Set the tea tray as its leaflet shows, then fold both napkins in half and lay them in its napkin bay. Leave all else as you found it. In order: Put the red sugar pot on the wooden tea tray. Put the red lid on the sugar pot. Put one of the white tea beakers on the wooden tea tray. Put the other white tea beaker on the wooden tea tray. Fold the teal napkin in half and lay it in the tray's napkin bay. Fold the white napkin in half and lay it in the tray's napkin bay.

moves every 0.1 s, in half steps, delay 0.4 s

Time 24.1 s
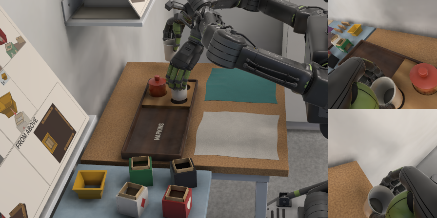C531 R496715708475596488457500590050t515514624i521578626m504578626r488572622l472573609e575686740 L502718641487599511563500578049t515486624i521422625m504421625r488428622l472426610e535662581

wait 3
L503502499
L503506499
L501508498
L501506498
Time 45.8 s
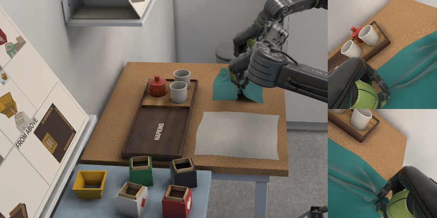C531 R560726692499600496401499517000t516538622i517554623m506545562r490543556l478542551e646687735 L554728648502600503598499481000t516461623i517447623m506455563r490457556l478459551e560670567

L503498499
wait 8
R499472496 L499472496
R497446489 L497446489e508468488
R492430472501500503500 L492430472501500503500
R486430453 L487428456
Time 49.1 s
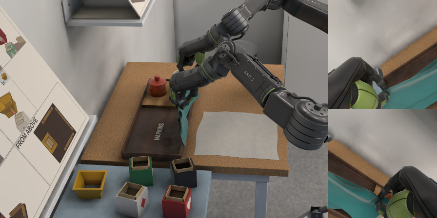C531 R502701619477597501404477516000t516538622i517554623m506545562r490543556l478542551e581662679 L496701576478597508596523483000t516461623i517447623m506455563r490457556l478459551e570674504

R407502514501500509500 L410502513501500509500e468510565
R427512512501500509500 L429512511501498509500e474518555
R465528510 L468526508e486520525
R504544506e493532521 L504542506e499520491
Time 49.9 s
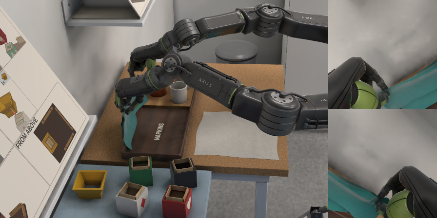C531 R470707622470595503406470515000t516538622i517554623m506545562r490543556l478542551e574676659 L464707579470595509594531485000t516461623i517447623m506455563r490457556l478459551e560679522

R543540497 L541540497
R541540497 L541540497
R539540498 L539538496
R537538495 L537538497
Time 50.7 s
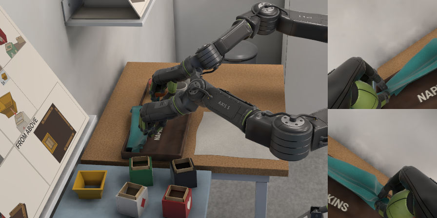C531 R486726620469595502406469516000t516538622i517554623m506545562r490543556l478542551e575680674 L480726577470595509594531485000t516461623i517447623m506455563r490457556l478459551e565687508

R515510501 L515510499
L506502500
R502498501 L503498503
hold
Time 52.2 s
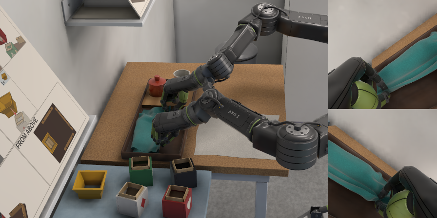C531 R493732619469595502406469516000t516538622i517554623m506545562r490543556l478542551e575682677 L486732576470595509594531485000t516461623i517447623m506455563r490457556l478459551e567689504

R506496500t500502500i500498500m500500501 L504496501t500496499i500502500l500500501
R508496501t500490502i499511503m500499503r500498502l500499501 L508496501t500510502i499489503m500500502r500501502l501501502
R510492501t499473503i498528503m500499507r500499504l501498505 L513492500t499528503i498471503m500501507r500502506l501502505
R513488500t499466502i498535502m500500510r500498508l501498507 L513490500t499536502i498466502m500501510r500502509l501502507
R515482499t500474500m500500508r500499505l501499506 L515484501i499475500l500501506
R515476499t500487499i500512499m500500505l500499504 L515476499t500513499i500488499m500500505r500500504
R513460500497500495500r500500502l500500502 L513460500499502496500l500500502
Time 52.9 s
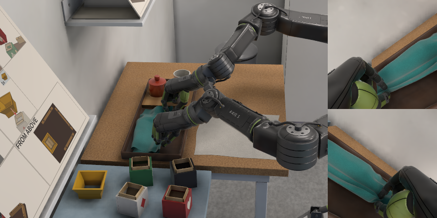C531 R494731619469595502406469515012t515528624i516566626m506543566r490542558l478541553e575682678 L488732576470595509594531485011t515471625i516434626m506456566r490459559l479460553e568689504

R515448501498500493500 L513448500498502493500t500503499
R530448499497500491500r500500502 L525448500497500491500
R551460498497500489500 L545458498497500489500e511470491
R575476497498502487500 L569474495496502486500e519478479
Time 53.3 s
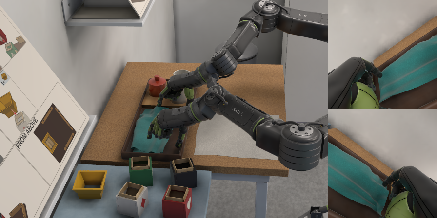C531 R496726619470596502406471516049t515503625i515591626m506543574r490541564l478539559e576678679 L490727576471595509594530484049t515496625i515409626m506456574r490460566l479461559e569687502

R592490496498502487500 L589488493496502486500e526484471
R599496494496502486500 L597496494496502486500
R601498495497502484500 L599498492497502484500
R601496495497502484500 L599498494499502483500
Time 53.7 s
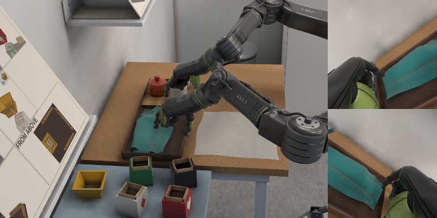C531 R507718618478598500404478517051t515502624i515592625m506543574r490541566l479539560e579672682 L499719575479598507596522483051t515498624i515409626m506456575r490460566l479461560e571681500

R599496492499502485500 L597498494499502485500
R592498494499502485500 L590498494497502484500e523490480
R583498496498502487500 L582498495496502486500e520488483
R564498498499502489500 L562498497497502489500
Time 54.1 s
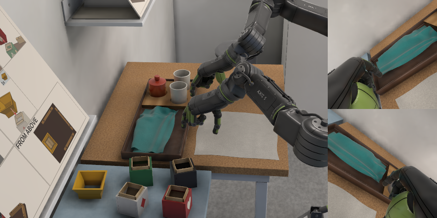C531 R528718616488599498402488518051t515502624i515592625m506543574r490541566l479539560e582669687 L520719572489599505598512481051t515498624i515409626m506456575r490460566l479461560e578680493

R543498497499502491500 L540498498
R521500499 L521498501
hold
hold
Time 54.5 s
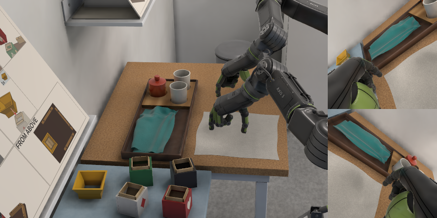C531 R546717615496600497402497520051t515502624i515592625m506543574r490541566l479539560e583667688 L538718571498600503598502480051t515498624i515409626m506456575r490460566l479461560e582678489

hold
hold
R503520503500498500500 L503520503501500498500
R502544507 L505546504
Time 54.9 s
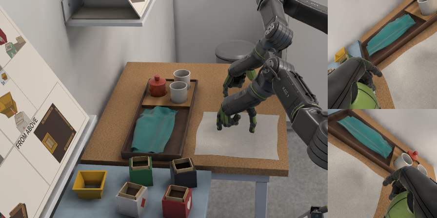C531 R548718615499600496402499520051t515502624i515592625m506543574r490541566l479539560e583666688 L540719570499600503598501480051t515498624i515409626m506456575r490460566l479461560e583678489

R501560509500498500500 L506562506
R501562509499496502500 L506562506500498500500
R504550508 L504550506
R503536505 L503534503
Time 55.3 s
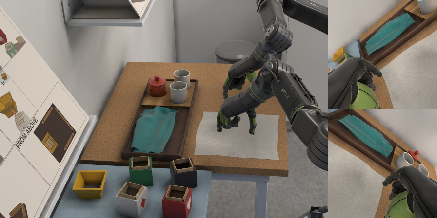C531 R549722615499600497402500519051t515502624i515592625m506543574r490541566l479539560e582669689 L540723571500600504598500480051t515498624i515409626m506456575r490460566l479461560e582681489

R503526503500500500500 L504524501
R502520501 L504520501
R502510501 L503512503e499496502
L504506501e499496504
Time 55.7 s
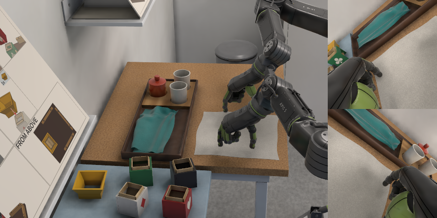C531 R548734616498600496402499518051t515502624i515592625m506543574r490541566l479539560e581675690 L541734571501600504598500481051t515498624i515409626m506456575r490460566l479461560e581685489

Lt501499501
Rt501500500 L502506501500500500500t502499501
Rt501505500i501495500 Lt501494501i500504500
R502508501i500495500 L502508501t501496500
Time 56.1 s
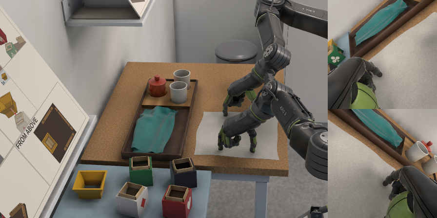C531 R549736616499600496402500518050t515502624i515592625m506543574r490540566l479539560e581677690 L541737572501600504598500481051t514498624i515408626m506456575r490460566l479461560e581685489

R502510501500500500500t500506500i500495500 L502508501498500499500i500504500
R501512503t501507500i500495500 Lt501496500i500504500
L502508501500500500500t501495500i500505500
Ri500494500
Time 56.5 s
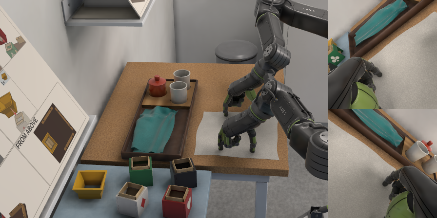C531 R549736616499600496402500518049t514502624i515589625m506543574r490541566l479539560e581676690 L541737572501600504598500480050t514498624i515410625m506456575r490460566l479461560e581685489

Rt501503501 Lt501494500i500506500
Lt501493500
Ri500493501 L500508500i500506500
R502510501t501502500 L500510500t502495501i501504501
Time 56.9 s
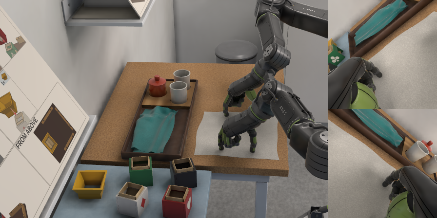C531 R549736616499600496402500518049t514502624i515589625m506543574r490541566l479539560e581677690 L541737572501600504598500480049t514497624i515410625m506456575r490460566l479461560e581685489

Ri500494500 Lt502490501i501509501m500500498r500500499l500500499
Ri501496500 Lt502484500i501514500m500500497r500500497l501500497
Rt501502501 Lt502483500i501515500m500500497
Ri500495500 Lm500500497r500500497l501499497
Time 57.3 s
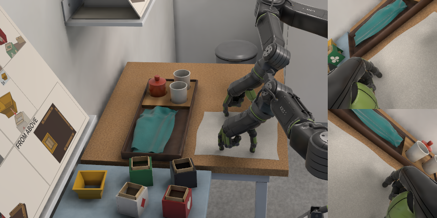C531 R548736616499600496402499518049t514501624i514587626m506543574r490541566l479539560e581677690 L541737572501600504598500480050t514498624i514411625m506456575r490460566l479461560e581685489

Ri500495500 L503510499t501484500i501513500m500500497r500500497l501500497
Rt501501500i500495500 Lt501485499i501512499m500500497l500500498
Rt501500500i500494500 L502510501t501486499i501512499m500500497r500500497l500500498
Lt501486499i501512499m500500497l500500498
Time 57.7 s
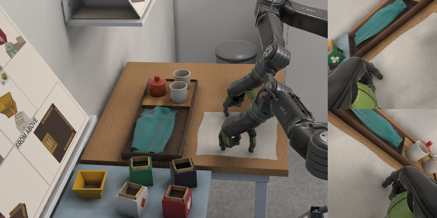C531 R548736616499600496402499518049t514501624i515587625m506543574r490541566l479539560e581677690 L541737572501600504598500480041t514493624i515417626m506456571r490460563l479461557e581685489

Lt501487499i501512499m500500497r500499497l500499498
Rt501505500i501496500 Lt501487498i501512498m500500497l500499498
Rt501510501i501491500m500500498r500500498l500500498 L503508499t501487498i501511498m500500497r500499498
Rt502515501i502486500m500500497r500500497l501500497 L503508499t501489498i501510498m500499498l500499499
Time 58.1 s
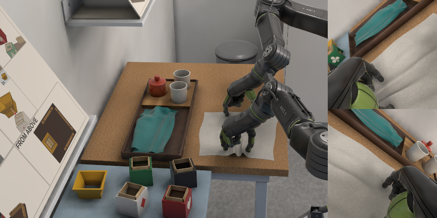C531 R548736616499600496402499518049t514501624i514586625m506543574r490541566l479539560e581677690 L541736572501600504598500480029t514484624i515424625m506456567r490460559l479460554e581685489

Rt502515501m500500497 L500508500t501489499i501507499r499499499l500499499
Rt501515500i501487499m500500497r500500497l501501497 Li500504500m500499499
Rt502515500i501489499m500500497r500500497 L496508501t501490499i500503500r499499499
Rt502516500i501490499m500500497l500500498 Lt501489498i500504499r500499499
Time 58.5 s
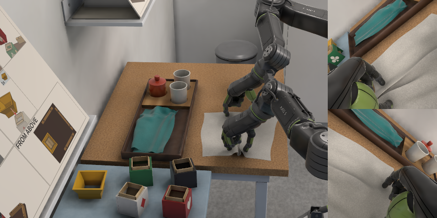C531 R549736616499600496402500518046t514503624i515583625m506543573r490540564l479539558e581677690 L542737572501600504598500480016t515477623i516436623m506456563r490459557l479459552e581685489

R497510503t502516499i501493499m500500497r500500497l500500498 Lt501488498i500504499
Rt501517499i500494499m500500497l500500498
Rt501517499i500494499m500500497r500501497l500501498 Lt501488498i500503500
Rt502517498i500496499m500500497l500501498 Lt501487498
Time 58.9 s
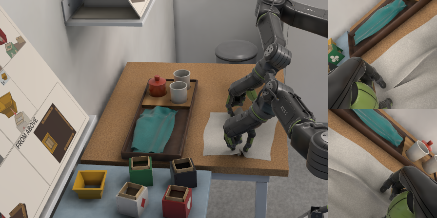C531 R549736616499600496402500517037t514506625i516572625m506544569r490540560l479540555e581677690 L542737571502600504598499480012t515475624i516440623m506455562r490458556l478458551e581685489

Rt502518498i500496499 Li500503500
Rt501518498i500496499m500501498r499501499l500501499 Lt501486497i500503499
Rt501517499i500496500l500501499 Li501503499
Rt501517499m500501499r499501499 Lt502485497
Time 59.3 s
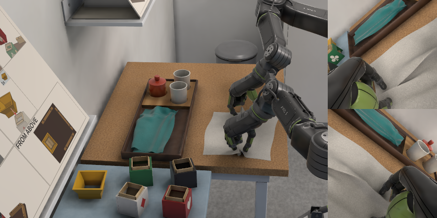C531 R550736616500600496402501517030t514510624i516564624m506544565r491541557l479541552e581677690 L542737571502600504598499480009t515473624i516444623m506455562r490457556l478458551e581685489

Ri500497500r500501499 L494508500i500502500
Rt502518498i501497499
Rt502518498i501496499r500501500 Lt501489497i500502500
R492508506 Lt501490497i500503499
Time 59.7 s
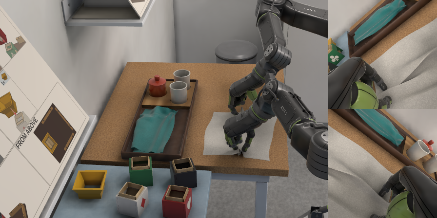C531 R550736616500600496402501517024t514513624i516560623m506545563r490542556l478542551e581677690 L542737572502600504598499480005t515470624i517446622m506455562r490457556l478458551e581685489

Rt502518498i500498500
Rt501517498 Lt501491498
Ri500498500 Li500502500
Rt501516497 L496508501
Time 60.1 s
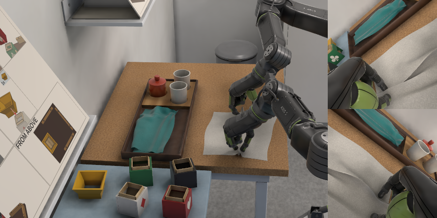C531 R550736616500600496402501517019t515517624i517556622m506545563r490543556l478542551e581677690 L542737571502600504598499480000t515465623i517448622m506455562r490457556l478458551e581685489

Rt501516497i500497499 Lt501491498
Ri500497499 Li501503499
hold
Rt501511498i500498500 Lt501490497i501504499
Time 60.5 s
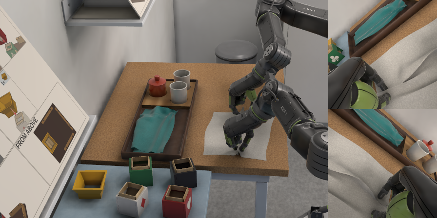C531 R550736616500600496402501517013t515522624i517555623m506545563r490543556l478542551e581677690 L542737571501600504598499480000t515464623i517448623m506455562r490457556l478458551e581686489

R495510503t501511498
Rt501511498i500498500
Rt501512498i500498500
Ri500497500 Li500504498
Rt501512497
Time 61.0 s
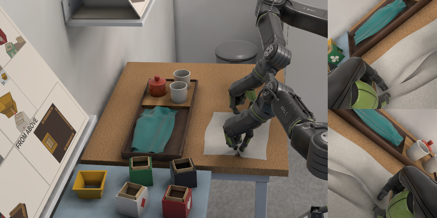C531 R549736616500600496402500517006t515527624i517552622m506545563r490543556l478542551e581677690 L542737571501600504598499480000t515464623i518449623m506455562r490457556l478458551e581685489

R492508504t501513497i500497499
Ri500497499 L496510501
Lt501489497
R495508503
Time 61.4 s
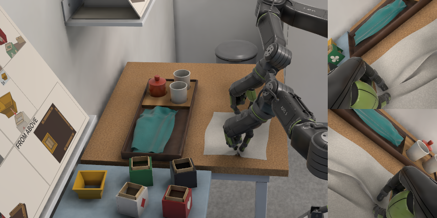C531 R550736616500600496402500517004t515528624i517550622m506545563r490543556l478542551e581677690 L542737571501600504598500480000t515464623i517449623m506455562r490457556l478458551e581686489

Rt501509498 L496508501t501490497
R497504503 L496504501
R495500503 L496498501
R495492503i500497499 L496492501
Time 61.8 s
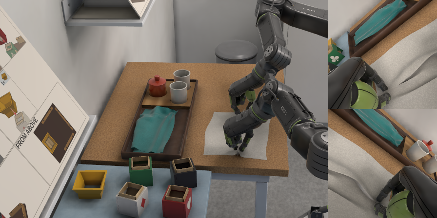C531 R549736616499600496402500517000t515533623i517548622m506545563r490543556l478542551e581677690 L542737571501600504598499480000t515464623i517449623m506455562r490457556l478458551e581685489

R497480501 L497480503i501504499
R502462501 L501462504
R503454499t501507498 L505454504
R503458499i501495499 L505458504
R503472499 L503470503
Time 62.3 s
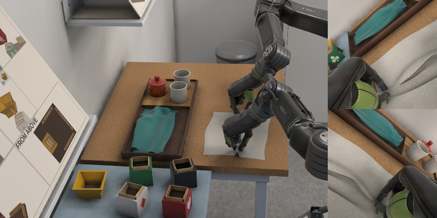C531 R548735616500600496402500518000t515535623i517549623m506545563r490543556l478542551e581676690 L541736571502600503598499480000t515463623i517448623m506455562r490457556l478458551e581685489

R502486501t501507498
Rt501508498i501494498
L501498503
hold
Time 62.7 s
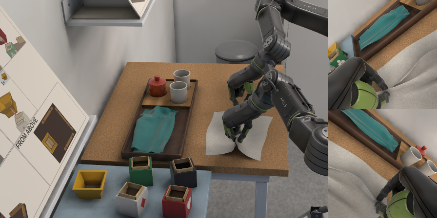C531 R548727616499600497402500518000t515536623i517549623m506545563r490543556l478542551e582671689 L542728572501600504598500480000t515462623i517447624m506455562r490457556l478458551e581682490

Rt502509498
Ri501493497
hold
R501500503t501509497
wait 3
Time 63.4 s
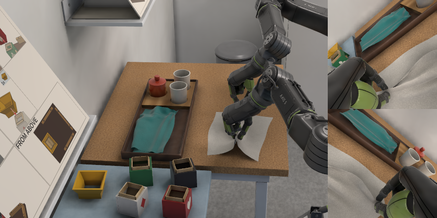C531 R549726616499600496402500518000t515536624i517549624m506545563r490543556l478542551e582671689 L541727572501600503598499480000t515462623i517447624m506455562r490457556l478458551e581682490

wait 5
R500472500 L499472502
R496444501 L496444501
R485428501501500503500 L485426501499500502500e499468508
R472424501501500504500 L472422501501500504500e499466510
R452424499500500506500 L454424500502498507500
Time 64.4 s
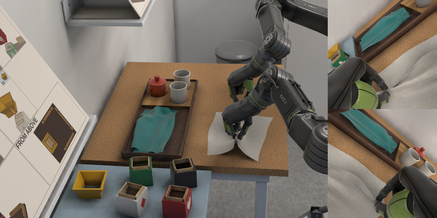C531 R548726616499600497402500518000t515537624i517549624m506545563r490543556l478542551e582670690 L541726572502600503598499480000t515462623i517447624m506455562r490457556l478458551e581681490

R435430498501500509500 L437430498501498509500
R424440500503500511500 L424440500501498511500
R417450502502498513500 L415450504502498513500
R409464508502498513500 L407466508502500513500
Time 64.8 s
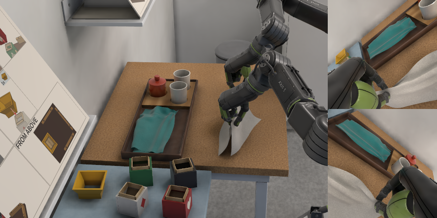C531 R543711616497600497402498518000t515537624i517549624m506545563r490543556l478542551e584663688 L536711572499600504598502481000t515462623i517447624m506455562r490457556l478458551e580675492

R401478512502500513500 L402478510502500513500e472496535
R396490515500500513500 L399490513502498513500e471496537
R396498515500500513500 L397494513501498515500
R396500515502500513500 L396498515501498515500
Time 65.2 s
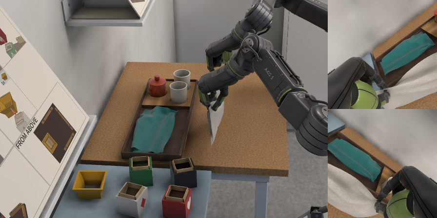C531 R526699616489599499402490517000t515536624i517549624m506545563r490543556l478542551e583661683 L518699573492600505598509482000t515462623i517447624m506455562r490457556l478458551e575672498

R396500515502500513500 L396500515501498515500
R396500515501500515500 L396500515502498513500
R398502515501498515500 L399500513502498513500e468508559
R407504514502498513500 L410504513502498513500e473508556
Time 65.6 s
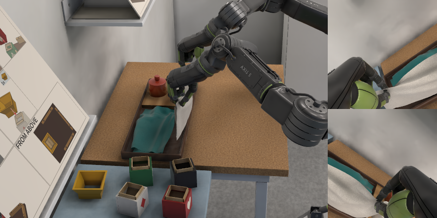C531 R503697619482598500403482517000t515536624i517549624m506545563r490543556l478542551e579665676 L496697575483598506597518483000t515462623i517447624m506455562r490457556l478458551e569673507

R425512511503500511500 L427514510502500513500
R465530505501500509500 L467530506501500509500
R502546501 L504544501
R528550499 L526548498
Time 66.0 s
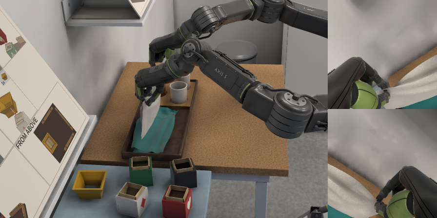C531 R480697622473596501405474515000t514536624i517549624m506545563r490543556l478542551e575670664 L473698578475596508595526484000t515462623i517447624m506455562r490457556l478458551e562674519

R537546495 L537548497499500502500
R539544496 L539542496
R542542495 L542542495
R544542495 L542540495e514512469
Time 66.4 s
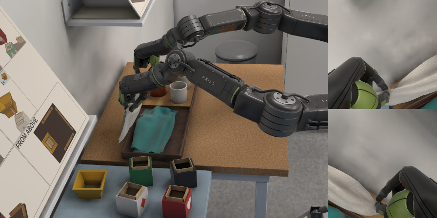C531 R474705623469595502406470515000t514536624i517549624m506545563r490543556l478542551e574675665 L467705579471595508594530485000t515462623i517447624m506455562r490457556l478458551e561679519

R541540497 L541540497
R539540496 L539538498
R537538495 L539540496
R535536497 L535534495
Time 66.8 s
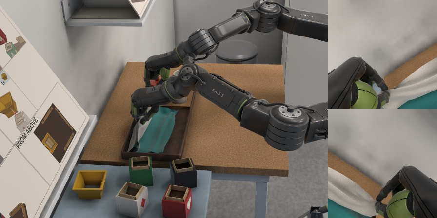C531 R482714621469595502406469515000t514536624i517549624m506545563r490543556l478542551e575677673 L475715578470595508594531485000t515462623i517447624m506455562r490457556l478458551e564683511

R533530496 L533530496
R530524497 L528524499
R525518500 L523520499
R515510501 L515508501
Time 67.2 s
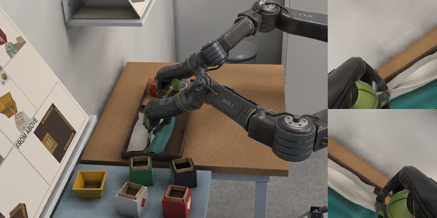C531 R490723620469595502406469515000t514536624i517549624m506545563r490543556l478542551e576679677 L483724576470595508594531485000t515462623i517447624m506455562r490457556l478458551e567687505

hold
L502498501
hold
hold
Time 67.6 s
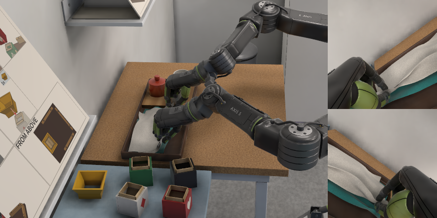C531 R495729619469595502406469515000t514536624i517549624m506545563r490543556l478542551e576681679 L489729576470595508594531485000t515462623i517447624m506455562r490457556l478458551e568689503

hold
R502496501
hold
R502496501
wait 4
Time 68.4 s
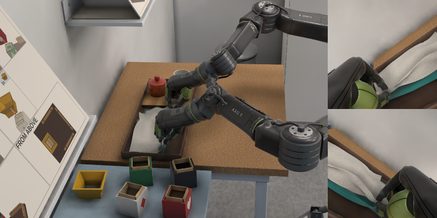C531 R495729619469595502406469515000t514536624i517549624m506545563r490543556l478542551e576681679 L489729576470595508594531485000t515462623i517447624m506455562r490457556l478458551e568689503

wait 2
R506498500t502507498i501495498 L506496502t501494499i500504499m500500501
R508496501t501494501i499510502m500499504r500498502l501498502 L508496501t500508502i499490502m500502503r500500503l501501502
R512492502t501475502i498529503r500498506l501498506 L511492499t500527502i498471502m500501508r500501504l501502505
R515488501t500467501i497539502m500499509 L513488498t500535501i499468502r500502508l501502507
R515482499t500473499i499531499m500500505r500499504l500499503 L516482501t500527499i499473499m500500504r500501504l500501506
R513476498m500500506r500500502l500500502 L516474501501500498500t500514499m500500505e503482499
R513462500499500496500i500505499r500500502l500500502 L513460500499500496500r500500502l500500502
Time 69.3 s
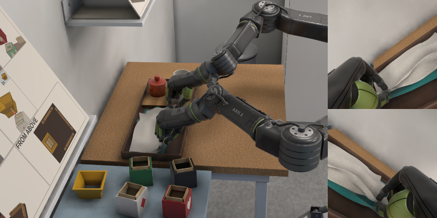C531 R497728619469595502406469515009t515529625i516561626m506544566r490541559l479540553e576680679 L490729575470595508594531485010t515470625i516436626m506456566r490458559l479460553e569689502

R512448502498502493500t500496500r500500502 L513448500498500493500i500498500
R518440502498502493500t500499500m500500501r500500502l500500502 L520442498498500493500r500500502
R534444499498500493500r500500502 L533442494498500493500r500500502
R558444498498500493500 L556444489500500494500r500501501
